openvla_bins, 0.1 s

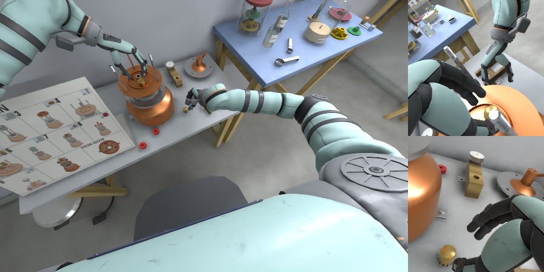R -64 -143 602, -48 38 79, -9 -92 39, 34, tips 12 16 104, 20 63 105, 5 63 105. L -220 -200 439, 8 60 80, -92 35 -16, 29, tips 13 -18 105, 20 -60 105, 5 -60 105. Base. Head -16 56. Camera 560, 5 -39 -92

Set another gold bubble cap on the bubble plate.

124 131 135 128 128 128 110 128 128 128 128 128 128 128 128 128 119 122 120 126 125 111 93 128 128 128 128 128 128 128 128 128 128 128 128 128 128
